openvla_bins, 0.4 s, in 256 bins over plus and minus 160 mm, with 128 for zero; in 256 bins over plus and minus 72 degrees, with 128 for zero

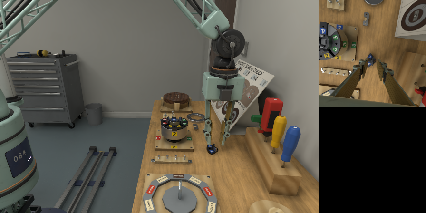R 210 117 744, 0 93 37, 100 2 -4, 36. Camera 432, 0 -93 -38

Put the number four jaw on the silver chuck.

128 144 135 128 129 128 35
